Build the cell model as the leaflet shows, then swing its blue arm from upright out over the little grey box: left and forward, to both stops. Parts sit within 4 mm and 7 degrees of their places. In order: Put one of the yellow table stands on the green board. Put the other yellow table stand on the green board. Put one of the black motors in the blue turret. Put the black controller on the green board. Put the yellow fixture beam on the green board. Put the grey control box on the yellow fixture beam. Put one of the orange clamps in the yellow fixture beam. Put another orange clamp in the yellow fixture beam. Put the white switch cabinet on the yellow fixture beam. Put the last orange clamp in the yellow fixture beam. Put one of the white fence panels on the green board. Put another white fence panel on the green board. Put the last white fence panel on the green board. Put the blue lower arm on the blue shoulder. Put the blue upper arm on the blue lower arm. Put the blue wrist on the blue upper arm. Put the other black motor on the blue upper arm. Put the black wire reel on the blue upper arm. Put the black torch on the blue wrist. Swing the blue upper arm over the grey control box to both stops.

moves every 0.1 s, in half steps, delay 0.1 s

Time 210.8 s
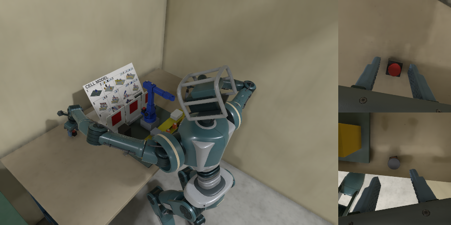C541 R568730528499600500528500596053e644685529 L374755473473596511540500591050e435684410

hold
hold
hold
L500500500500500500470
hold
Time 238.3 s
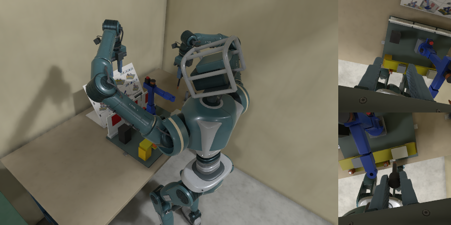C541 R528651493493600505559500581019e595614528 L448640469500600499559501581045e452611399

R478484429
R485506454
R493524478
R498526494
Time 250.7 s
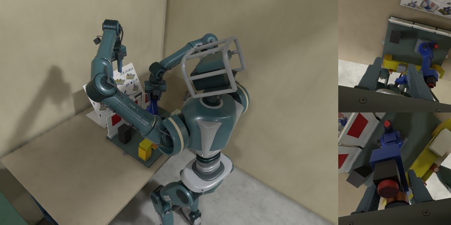C541 R495683481495598521597500522050e560608506 L448640469500600499559500581045e452611398

hold
hold
R500496498
R502482488
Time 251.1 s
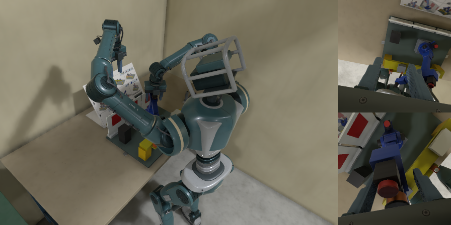C541 R495683481495598521598500522064e560608506 L448640469500600499559500581045e452611399

R507466478
R509446470
R509432466
R507424464
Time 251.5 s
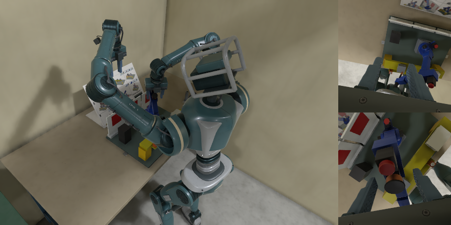C541 R496675476495598521598500522064e561605504 L448640469500600499559500581045e452611399

R507424468
R505420476
R504420484
R502420490
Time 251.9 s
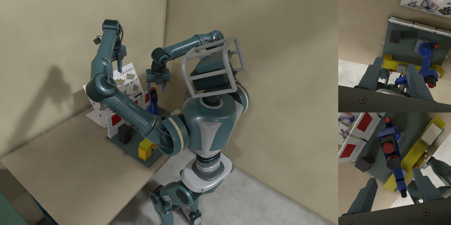C541 R498658470495598521597500522064e564600499 L448640469500600499559500581045e452611399

R502428494
R500444498
R500462500
R500480500
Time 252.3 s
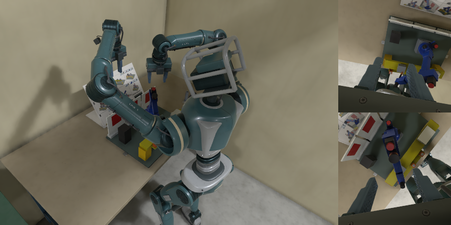C541 R498645468495598521597500522064e566598495 L448640469500600499559500581045e452611399

hold
hold
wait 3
R500502500
hold
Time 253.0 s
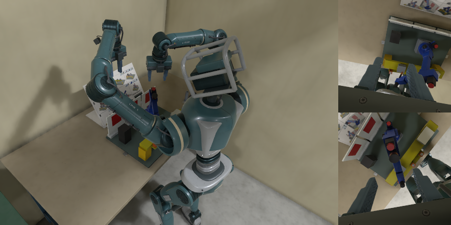C541 R498643468495598521597500522064e566597495 L448640469500600499559500581045e452611399

hold
hold
hold
hold
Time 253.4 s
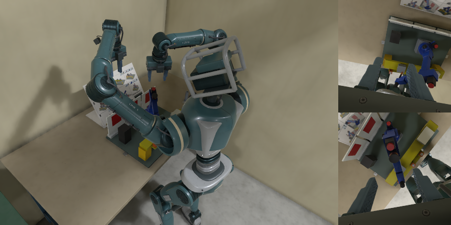C541 R498643468495598521597500522064e566597495 L448640469500600499559500581045e452611399

hold
hold
hold
hold
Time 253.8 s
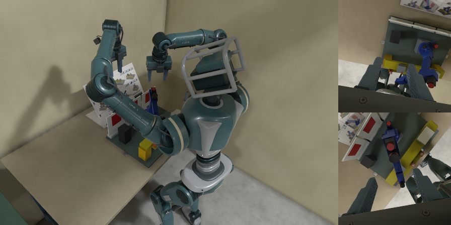C541 R498643468495598521597500522064e566597495 L448640469500600499559500581045e452611399

done
